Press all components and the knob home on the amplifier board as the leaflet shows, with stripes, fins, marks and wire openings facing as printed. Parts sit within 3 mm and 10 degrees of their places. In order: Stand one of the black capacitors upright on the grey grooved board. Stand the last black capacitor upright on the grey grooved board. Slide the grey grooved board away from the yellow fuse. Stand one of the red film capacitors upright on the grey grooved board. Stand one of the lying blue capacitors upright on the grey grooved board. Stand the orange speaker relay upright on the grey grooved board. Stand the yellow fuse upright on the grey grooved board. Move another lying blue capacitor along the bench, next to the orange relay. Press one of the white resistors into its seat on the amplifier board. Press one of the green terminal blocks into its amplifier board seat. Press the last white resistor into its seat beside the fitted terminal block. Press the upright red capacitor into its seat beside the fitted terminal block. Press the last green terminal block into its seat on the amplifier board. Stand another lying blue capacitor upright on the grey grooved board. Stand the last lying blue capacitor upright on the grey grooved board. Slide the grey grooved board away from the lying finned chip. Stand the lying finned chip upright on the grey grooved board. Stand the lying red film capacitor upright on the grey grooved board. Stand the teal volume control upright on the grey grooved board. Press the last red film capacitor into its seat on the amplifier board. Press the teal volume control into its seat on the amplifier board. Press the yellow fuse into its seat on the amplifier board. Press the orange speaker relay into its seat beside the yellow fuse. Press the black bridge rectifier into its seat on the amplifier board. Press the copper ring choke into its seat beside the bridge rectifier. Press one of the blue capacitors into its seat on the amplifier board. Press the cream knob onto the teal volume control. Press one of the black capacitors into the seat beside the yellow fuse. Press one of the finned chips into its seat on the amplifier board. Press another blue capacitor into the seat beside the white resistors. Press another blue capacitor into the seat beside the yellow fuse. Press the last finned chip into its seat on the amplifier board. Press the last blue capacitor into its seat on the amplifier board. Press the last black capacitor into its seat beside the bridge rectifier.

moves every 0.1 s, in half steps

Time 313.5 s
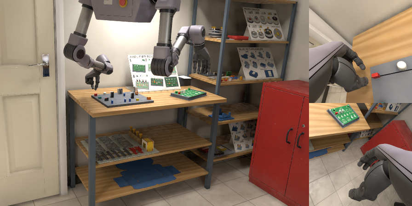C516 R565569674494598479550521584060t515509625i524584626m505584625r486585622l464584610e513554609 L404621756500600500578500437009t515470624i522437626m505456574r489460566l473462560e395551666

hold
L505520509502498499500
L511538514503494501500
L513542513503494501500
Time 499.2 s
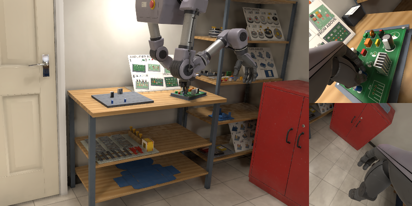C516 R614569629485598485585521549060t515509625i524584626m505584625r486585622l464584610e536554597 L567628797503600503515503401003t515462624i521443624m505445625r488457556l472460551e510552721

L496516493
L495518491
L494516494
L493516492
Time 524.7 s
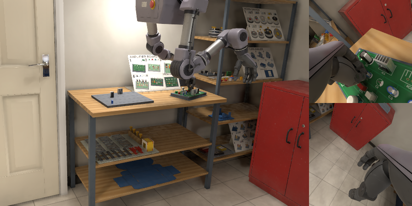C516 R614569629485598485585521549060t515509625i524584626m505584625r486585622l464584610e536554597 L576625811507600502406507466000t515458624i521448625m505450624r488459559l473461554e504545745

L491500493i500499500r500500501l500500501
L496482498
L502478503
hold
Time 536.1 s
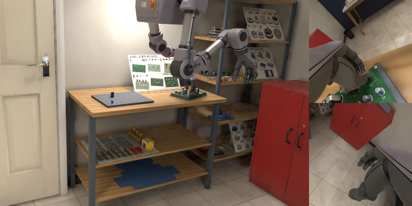C516 R614569628485598485585521549060t515509625i524584626m505584625r486585622l464584610e536554597 L571623786502600499426503567012t514466624i522438625m505439625r488457556l472460551e509542749

L496508498
L496508498
hold
hold
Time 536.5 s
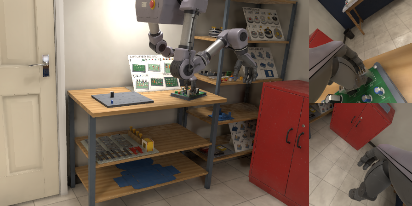C516 R614569628485598485585521549060t515509625i524584626m505584625r486585622l464584610e536554597 L571623786503600499426503567012t514466624i522438625m505439625r488457556l472460551e509542749

hold
L496508498
L496512498t504475490m500514494
L495514496
L493514497
L492514495
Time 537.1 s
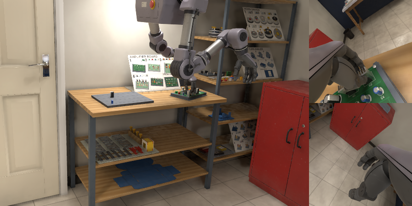C516 R614569629485598485585521549060t515509625i524584626m505584625r486585622l464584610e536554597 L571624786503600499426503568012t515466624i522438625m505439625r488457556l472460551e509542749

L492514495
hold
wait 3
L495506496
L497502499t503481493i499511496m500511495
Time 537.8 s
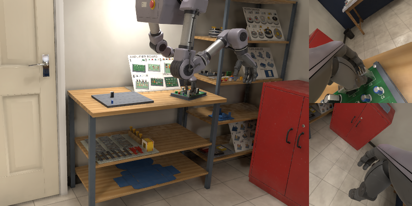C516 R614569629485598485585521549060t515509625i524584626m505584625r486585622l464584610e536554597 L571624786503600499426503567012t515466624i522438625m505439625r488457556l472460551e509542749

L497502499t501493498i500504499m500504499
L497502499t500501500i500499500m500499500
hold
Li500499500m500499500
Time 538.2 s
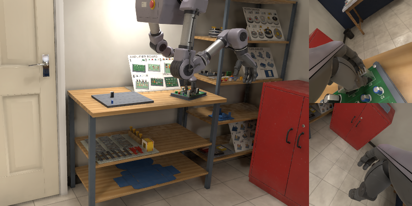C516 R614569628485598485585521549060t515509625i524584626m505584625r486585622l464584610e536554597 L571624786502600499426503567016t514468624i522437625m505437625r488457556l472460551e510542749

Lt500500499i500499500
L500500500t500503500i500497500m500497500
Li500497500
Lm500497499
Lt500502500i500499500m500499500r500501504l500501503
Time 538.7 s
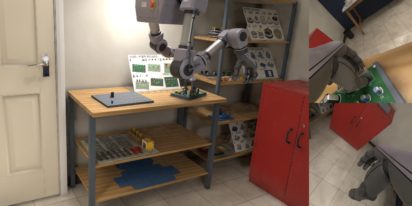C516 R614569628485598485585521549060t515509625i524584626m505584625r486585622l464584610e536554597 L571624786502600499426502567021t514470624i522434625m505434625r488457556l472460551e510542749

Lt501502500i500501500r500502506l501502505
Li500501500r500503507l501502506
Lr500501505l500501505
Lr500500504
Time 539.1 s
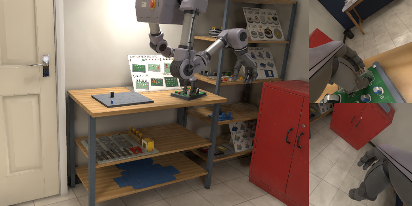C516 R614569628485598485585521549060t515509625i524584626m505584625r486585622l464584610e536554597 L571624786502600499426503567023t515472624i522434625m505434625r489460563l473462557e510542749

Ll500500502
L500498500
L500492500
L500484500i500501500m500502500
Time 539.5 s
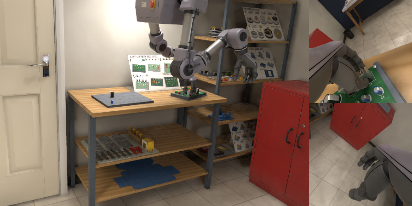C516 R614569628485598485585521549060t515509625i524584626m505584625r486585622l464584610e536554597 L571624786502600499426503567023t515472624i522434625m505434625r489460566l473462559e509542749

L500472500t500498500
L500464500t501490498i500505499m500505498r500500499l500500499
L500460500t500499500i500501500m500501500r500500501l500500501
L496462500t500495499i500503499m500503499r500500499l500500499
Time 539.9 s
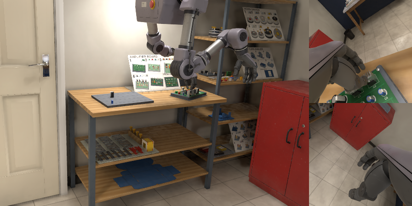C516 R614569628485598485585521549060t515509625i524584626m505584625r486585622l464584610e536554597 L571617786502600499426502567014t516467623i522437625m505437624r489460565l473462559e504543748

L482464497501504502500t499504502i500498501m500498501r500500501l500500501
L462472490504510502500t500503501
L440496482507516503500
L421520477509522507500
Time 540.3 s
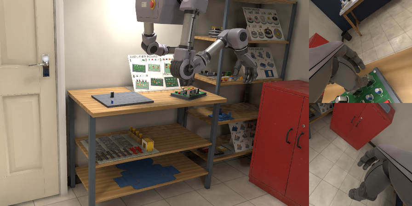C516 R614569628485598485585521549060t515509625i524584626m505584625r486585622l464584610e536554597 L563611784501600502431499572020t515470624i522435626m505436625r489460566l473462560e494545747

L402534468510528506500
L384538462511534507500
L373536455510538508500
L370528449510542508500
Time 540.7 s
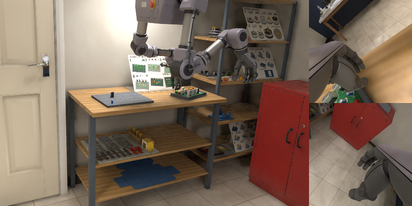C516 R614569628485598485585521549060t515509625i524584626m505584625r486585622l464584610e536554597 L541619776497599510449490586020t515471624i522435626m505436625r489460566l473462560e476546742

L367520444507544508500
L364514436504546507500
L371504435500548507500
L372494430498550508500
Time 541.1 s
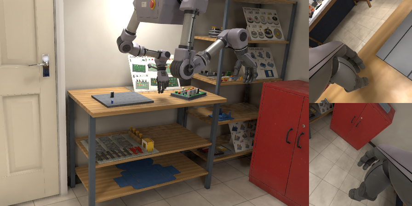C516 R614569628485598485585521549060t515509625i524584626m505584625r486585622l464584610e536554597 L513621763497599515481484597020t515471624i522435626m505436625r489460566l473462560e454542735

L378484428494550506500
L378476424491552505500
L384470422489550504500
L397464424488546503500
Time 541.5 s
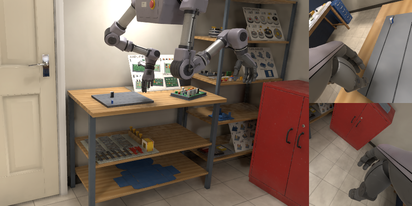C516 R614569628485598485585521549060t515509625i524584626m505584625r486585622l464584610e536554597 L488617747498599511518489598020t515471624i522435626m505436625r489460566l473462560e435530730

L416464434487540501500
L429464442487536501500
L446470453487528501500
L461476465489520502500
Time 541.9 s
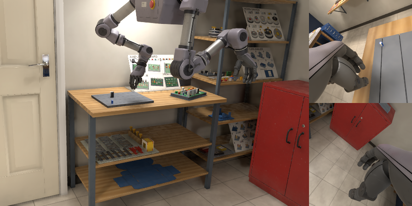C516 R614569628485598485585521549060t515509625i524584626m505584625r486585622l464584610e536554597 L474610735500600504541496591020t515471624i522435626m505436625r489460566l473462560e424519728

L480486482494510501500
L494496494
hold
hold
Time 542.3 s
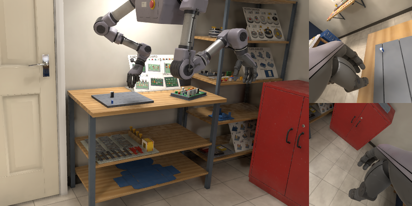C516 R614569628485598485585521549060t515509625i524584626m505584625r486585622l464584610e536554597 L471608731500600500547500588020t515471624i522435626m505436625r489460566l473462560e422517727

B499500500
L500500500 B491501500
B476501500
B460501500
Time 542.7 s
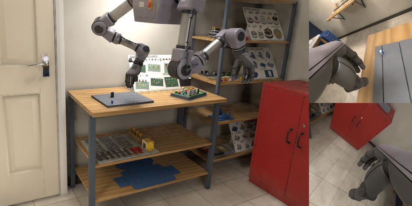C516 R609569626485598485585521549060t515509625i524584626m505584625r486585622l464584610e532554596 L466608729500600500547500589020t515471624i522435626m505436625r489460566l473462560e419517726

B449501500
B447502500
B452502500
B464501500
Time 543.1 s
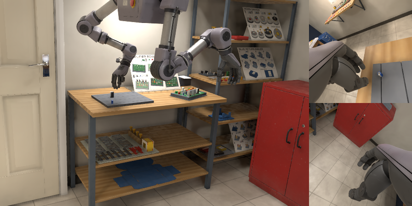C516 R591569617484598485585521549060t515509625i524584626m505584625r486585622l464584610e514554586 L448608719500600500546500589020t515471624i522435626m505436625r489460566l473462560e400517716

B480500500
hold
hold
hold
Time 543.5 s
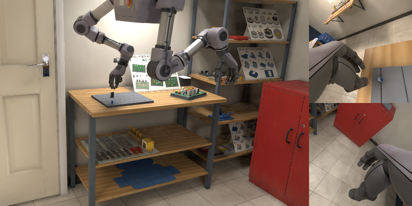C516 R587569614485598485585521549060t515509625i524584626m505584625r486585622l464584610e509554583 L445608717500600500546500589020t515471624i522435626m505436625r489460566l473462560e396517713

hold
hold
hold
L501514502
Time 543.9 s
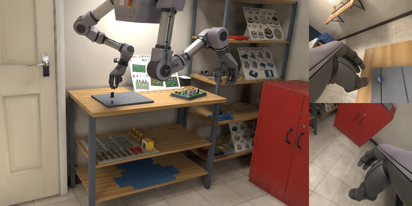C516 R587569614485598485585521549060t515509625i524584626m505584625r486585622l464584610e509554583 L444608717500600500547500589020t515471624i522435626m505436625r489460566l473462560e396517713

L499530503
L500546500
L502550499
L503544498
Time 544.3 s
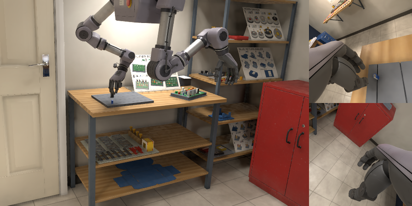C516 R587569614485598485585521549060t515509625i524584626m505584625r486585622l464584610e509554583 L444617717500600500546500589020t515471624i522435626m505436625r489460566l473462560e400525706

L501530497
hold
L500504500
L501500502500502500500
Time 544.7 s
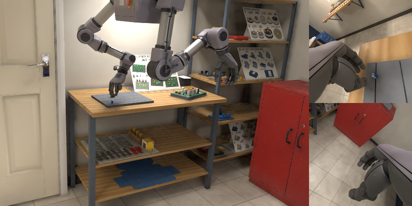C516 R587569614485598485585521549060t515509625i524584626m505584625r486585622l464584610e509554583 L445620717500600500547500589020t515471624i522435626m505436625r489460566l473462560e403529702

hold
hold
L489520504
L479540508500502500500
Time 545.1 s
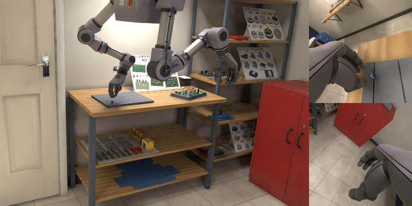C516 R587569614485598485585521549060t515509625i524584626m505584625r486585622l464584610e509554583 L444621717500600500547500588020t515471624i522435626m505436625r489460566l473462560e403529702

L481544507
L489536504500502500500
L495526503
L497518499
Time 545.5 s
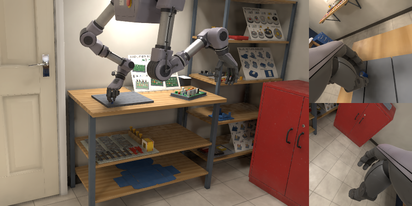C516 R587569614485598485585521549060t515509625i524584626m505584625r486585622l464584610e509554583 L441630718500600500548501588020t515471624i522435626m505436625r489460566l473462560e406533700

L500510500
L500504500
hold
L500500500
Lt500498500i500503500m500502500
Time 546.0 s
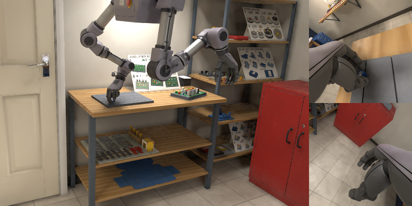C516 R587569614485598485585521549060t515509625i524584626m505584625r486585622l464584610e509554583 L441631718500600500548500588020t515471624i522435626m505436625r489460566l473462560e407534699

Lt500495500i499506500m500505500
Li499506500
Lt500496500i499507500m500505500
Lt500496500i499507499m500505500
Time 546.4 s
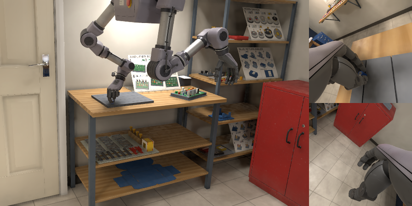C516 R587569614485598485585521549060t515509625i524584626m505584625r486585622l464584610e509554583 L441631718500600500548500588009t515466624i521443626m505441625r489460566l473462560e407534699

Lt500496500i499507499m500505500
Lt500499500i500502500m500501500
Lt501492497i500504498m500502498r500500499l500500499
Lt501485495i499507497m500505497r500500497l500500497
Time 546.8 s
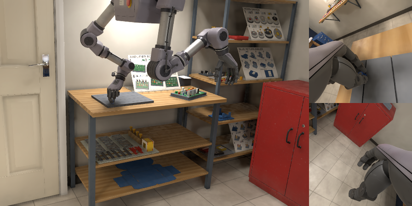C516 R587569614485598485585521549060t515509625i524584626m505584625r486585622l464584610e509554583 L441631718500600500548500588007t515465625i521445626m505443626r489460566l473462560e407534699

Lt502480493i499510496m500508496
Lt502483494m500509496r500500497l500500497
Lt502483494r500500497l500500498
Ll500500498
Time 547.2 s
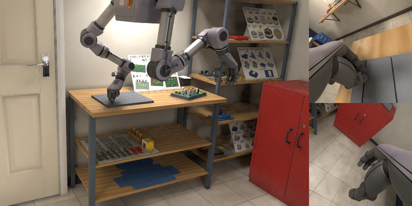C516 R587569614485598485585521549060t515509625i524584626m505584625r486585622l464584610e509554583 L441631719500600500548500588003t515463624i521446625m505443625r489460562l473462556e407534699

Lr500500497l500500498
hold
Lr500499497l500499498
hold
hold
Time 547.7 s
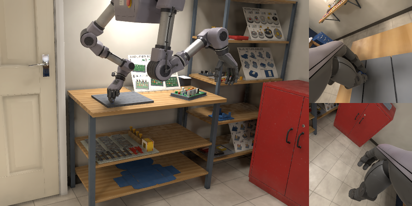C516 R587569614485598485585521549060t515509625i524584626m505584625r486585622l464584610e509554583 L441631719500600500548500588003t515463624i521446625m505443625r488459558l473462553e407534699

L502500499r500499498l500499498
hold
hold
hold
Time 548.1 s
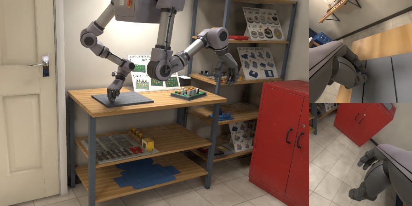C516 R587569614485598485585521549060t515509625i524584626m505584625r486585622l464584610e509554583 L441631718500600500548500587003t515463624i521446625m505443625r488458556l472461551e407534699

L500494500
L502486499
L500476500
L500472500
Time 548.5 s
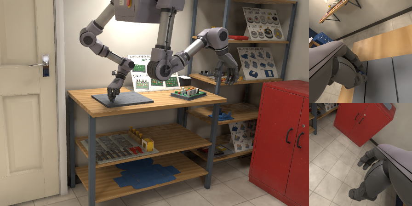C516 R587569614485598485585521549060t515509625i524584626m505584625r486585622l464584610e509554583 L441628718500600500548500587003t515463624i521446625m505443625r488458556l472461551e406532700

L500466500
L501464502
L505466509505492501500
L513470518512484504500
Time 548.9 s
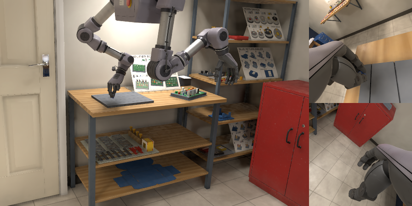C516 R587569614485598485585521549060t515509625i524584626m505584625r486585622l464584610e509554583 L441621719499600501547499588003t515463624i521446625m505443625r488458556l472461551e401527704

L523484531521474508500
L530500538527466510500
L538510545531458509500
L545512552535450512500
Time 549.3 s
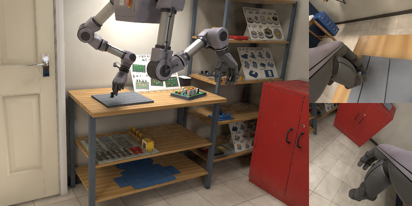C516 R587569614485598485585521549060t515509625i524584626m505584625r486585622l464584610e509554583 L447619727490598518525485596003t515463624i521446625m505443625r488458556l472461551e403528707

L554512559539440511500
L562512561543432509500
L571510560544426507500
L581508561544420504500
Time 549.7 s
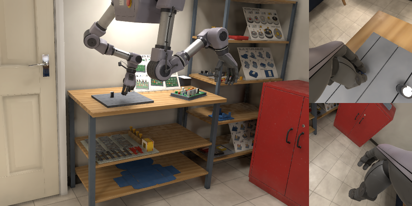C516 R587569614485598485585521549060t515509625i524584626m505584625r486585622l464584610e509554583 L458622741469588535482458589003t515463624i521446625m505443625r488458556l472461551e412536706

L590504561544416499500
L595502558541414494500
L602500554538414489500
L608498552536414486500
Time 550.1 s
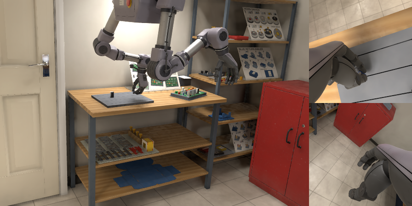C516 R587569614485598485585521549060t515509625i524584626m505584625r486585622l464584610e509554583 L477622754448579533437439547003t515463624i521446625m505443625r488458556l472461551e428546705

L617494549534414482500
L625492546532414476500
L633486544529416471500
L640482544526416466500
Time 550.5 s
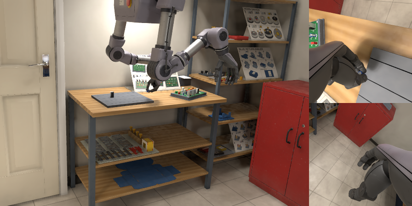C516 R587569614485598485585521549060t515509625i524584626m505584625r486585622l464584610e509554583 L501620763444581516417446487003t515463624i521446625m505443625r488458556l472461551e448553704

L644476542524422462500
L641472537520428460500
L637466530517436458500
L633462528515442459500
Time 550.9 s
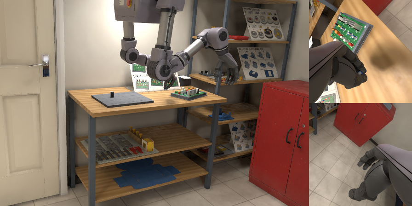C516 R587569614485598485585521549060t515509625i524584626m505584625r486585622l464584610e509554583 L532615771464593503427474437003t515463624i521446625m505443625r488458556l472461551e469555704

L618462523511450461500t501483493m500510495r500499500l500499500
L609464519510456462500
L590468514508466467500
L575472509505474474500
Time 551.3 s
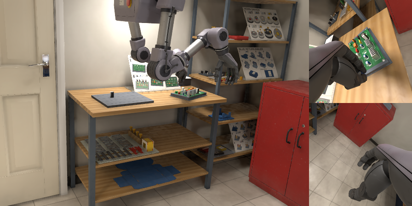C516 R587569614485598485585521549060t515509625i524584626m505584625r486585622l464584610e509554583 L555608776488599502447496416003t515463624i521446625m505443625r488457556l472460551e484553704

L560478506503480477500
L548482506502484480500
L528490504503490489500
hold
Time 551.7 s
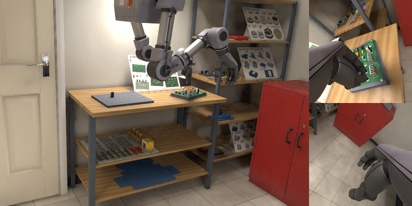C516 R587569614485598485585521549060t515509625i524584626m505584625r486585622l464584610e509554583 L565604778500600504456503410003t515463624i521446625m505443625r488457556l472460551e490551704

hold
hold
hold
B501500501
B508497506
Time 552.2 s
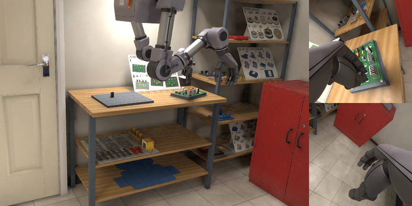C516 R587569614485598485585521549060t515509625i524584626m505584625r486585622l464584610e509554583 L565604778501600504457504410003t515463624i521446625m505443625r488457556l472460551e490551704

B519491516
B533485529
B545480539
B553477545
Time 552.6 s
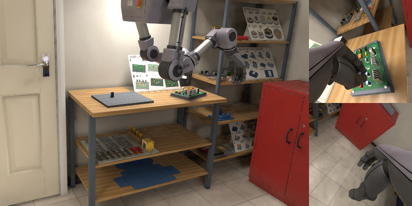C516 R601569623486598484581521555060t515509625i524584626m505584625r486585622l464584610e526554587 L568604785500600504464504407003t515463624i521446625m505443625r488457556l472460551e498551705

B557476548
B555476547
B551478544
B541482536
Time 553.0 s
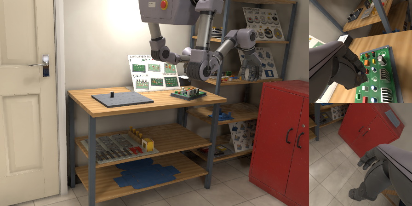C516 R628569643488598482573521565060t515509625i524584626m505584625r486585622l464584610e558554597 L573604799500600504477504403003t515463624i521446625m505443625r488457556l472460551e514551710

B530487526
B516493515
hold
hold
